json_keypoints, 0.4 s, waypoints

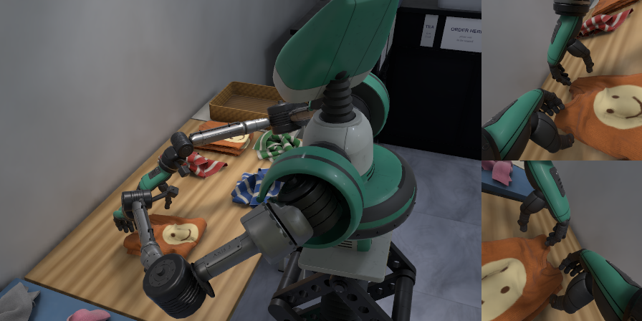R 562 -61 63, 0 -1 -100, 78 63 -1, 52, tips 15 14 124, 21 80 125, 4 80 126, -13 81 122, -27 82 109. L 548 59 65, 0 -1 -100, -78 63 0, 51, tips 15 -14 125, 21 -80 125, 4 -80 126, -12 -81 122, -27 -83 109. Base. Camera -108 918 978, 31 -78 -55, -94 -35 -3
{"right": {"points": [562.3, -60.0, 182.7, 533.9, -83.3, 63.0, 589.6, -38.1, 62.4], "thumb": [14.8, 13.5, 124.3], "index": [20.9, 80.1, 125.5], "middle": [3.7, 80.5, 125.6], "ring": [-12.5, 80.7, 121.6], "little": [-27.4, 82.5, 109.0]}, "left": {"points": [548.1, 60.2, 185.3, 520.1, 81.8, 65.3, 575.3, 36.8, 65.4], "thumb": [15.1, -13.7, 124.5], "index": [21.2, -79.8, 125.2], "middle": [3.5, -79.9, 125.5], "ring": [-12.3, -80.9, 121.6], "little": [-27.2, -82.8, 108.7]}, "base": [0.0, 0.0, 0.000]}

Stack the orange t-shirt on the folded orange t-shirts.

{"right": {"points": [563.6, -54.6, 151.5, 535.5, -78.1, 31.8, 591.0, -32.3, 31.3], "thumb": [15.0, 13.7, 124.3], "index": [20.9, 79.7, 125.7], "middle": [3.8, 80.0, 125.4], "ring": [-12.5, 80.9, 121.7], "little": [-27.3, 82.2, 109.1]}, "left": {"points": [552.0, 51.9, 153.6, 523.7, 73.2, 33.5, 579.6, 28.7, 33.8], "thumb": [15.2, -13.5, 124.5], "index": [21.2, -80.0, 125.2], "middle": [3.5, -80.0, 125.5], "ring": [-12.3, -81.1, 121.6], "little": [-27.0, -82.3, 109.1]}, "base": [-0.1, 0.0, 0.000]}
